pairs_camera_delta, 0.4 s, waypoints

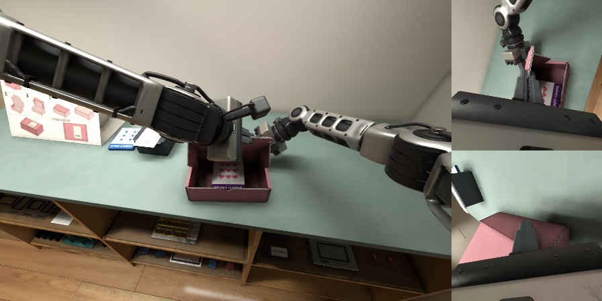R 78 11 640, -71 51 49, 71 52 49, 0. L 52 -28 416, 54 9 84, -2 100 -10, 2. Base. Head 0 44. Camera 1296, 0 -73 -69

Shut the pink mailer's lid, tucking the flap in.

R: position x=+0 y=+1 z=+0 rotation rx=-0.1 ry=+0.0 rz=+0.0 | L: position x=-1 y=+19 z=+6 rotation rx=+21.0 ry=+0.0 rz=-0.2 grip=-2 | base forward=+0 left=+0 turn_left=+0.0
